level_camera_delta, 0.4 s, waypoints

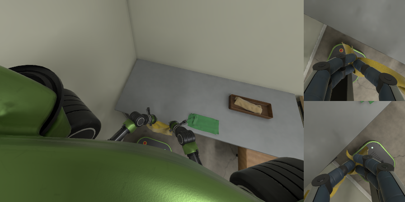R 160 851 164, 5 98 17, 56 11 -82, 0, tips 0 -7 146, 12 6 148, -12 7 147. L -4 851 214, 5 99 16, 99 -7 8, 0, tips 0 6 145, 12 -6 146, -12 -6 147. Base. Head 18 66. Camera 1805, 0 91 41, 100 0 0

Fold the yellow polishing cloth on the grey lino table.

R502551508500500500501t500510495i500490496m500494497 L502551507500500500500t500491496i500505498m500507497 B500500500
